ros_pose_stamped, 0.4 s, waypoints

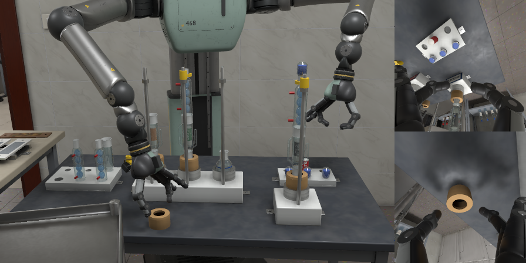R 585 -245 64, 24 24 -94, -69 72 0, 73, tips 0 -46 145, 23 101 131, 0 45 146, -23 103 129. L 487 319 203, 14 -20 -97, 80 60 -1, 35, tips 0 27 129, 23 -100 131, 0 -25 130, -23 -102 129. Base. Camera 1655 -339 611, -93 18 -31, 20 98 -3
right_pose: {position: {x: 0.5847, y: -0.2448, z: 0.0640}, orientation: {x: -0.365, y: 0.915, z: 0.065, w: 0.159}}
right_gripper: {position: 0.0732}
right_thumb: {thumb_x: 0.0000, thumb_y: -0.0464, thumb_z: 0.1449}
right_index: {index_x: 0.0230, index_y: 0.1008, index_z: 0.1308}
right_middle: {middle_x: 0.0000, middle_y: 0.0445, middle_z: 0.1464}
right_ring: {ring_x: -0.0230, ring_y: 0.1029, ring_z: 0.1288}
left_pose: {position: {x: 0.4875, y: 0.3190, z: 0.2034}, orientation: {x: 0.441, y: 0.889, z: -0.062, w: 0.108}}
left_gripper: {position: 0.0349}
left_thumb: {thumb_x: 0.0000, thumb_y: 0.0273, thumb_z: 0.1289}
left_index: {index_x: 0.0230, index_y: -0.1004, index_z: 0.1311}
left_middle: {middle_x: 0.0000, middle_y: -0.0253, middle_z: 0.1304}
left_ring: {ring_x: -0.0230, ring_y: -0.1025, ring_z: 0.1293}
base: {forward: 0.0000, left: 0.0000, turn_left: 0.000}

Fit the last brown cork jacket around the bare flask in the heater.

right_pose: {position: {x: 0.5845, y: -0.2448, z: 0.0331}, orientation: {x: -0.366, y: 0.915, z: 0.065, w: 0.159}}
right_gripper: {position: 0.0569}
right_thumb: {thumb_x: 0.0000, thumb_y: -0.0393, thumb_z: 0.1449}
right_index: {index_x: 0.0230, index_y: 0.1032, index_z: 0.1285}
right_middle: {middle_x: 0.0000, middle_y: 0.0365, middle_z: 0.1464}
right_ring: {ring_x: -0.0230, ring_y: 0.1037, ring_z: 0.1288}
left_pose: {position: {x: 0.4876, y: 0.3190, z: 0.2033}, orientation: {x: 0.441, y: 0.889, z: -0.062, w: 0.108}}
left_gripper: {position: 0.0351}
left_thumb: {thumb_x: 0.0000, thumb_y: 0.0272, thumb_z: 0.1289}
left_index: {index_x: 0.0230, index_y: -0.1037, index_z: 0.1279}
left_middle: {middle_x: 0.0000, middle_y: -0.0262, middle_z: 0.1308}
left_ring: {ring_x: -0.0230, ring_y: -0.1018, ring_z: 0.1292}
base: {forward: -0.0001, left: 0.0002, turn_left: 0.000}
